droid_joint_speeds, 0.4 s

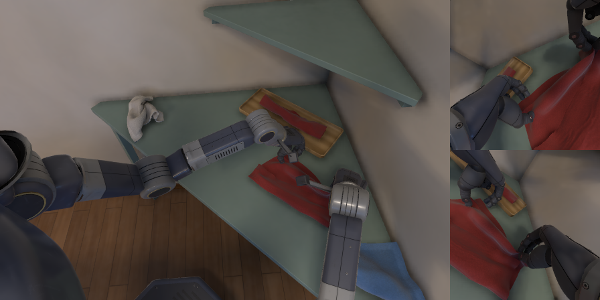R joints 37 44 -59 81 28 -62 13, 619 -177 58, 10 0 -100, 97 22 10, 0, tips 17 42 124, 24 55 124, 6 51 126, -10 43 56, -22 42 51. L joints -9 48 -23 54 10 -63 12, 655 1 35, 0 0 -100, -96 29 0, 34, tips 15 -22 124, 24 -71 125, 7 -71 125, -10 -40 66, -22 -39 60. Torso joints 553. Base. Camera 163 -210 776, 41 42 -81, 67 -74 -5

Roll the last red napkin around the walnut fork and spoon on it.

[0.00, 0.00, 0.00, 0.00, 0.00, 0.00, 0.00, 1.00, 0.000, 0.000, 0.000, 0.000, 0.000, 0.000, 0.000, 0.000, 0.000, 0.000, 0.000, 0.000, 0.000, 0.000, 0.000, 0.00, 0.01, 0.00, -0.04, 0.00, 0.02, 0.00, 0.69, 0.000, -0.006, -0.001, -0.001, 0.003, -0.001, 0.000, 0.005, -0.001, 0.000, 0.000, 0.000, 0.000, 0.000, 0.000, 0.000, 0.000, 0.000, 0.000]
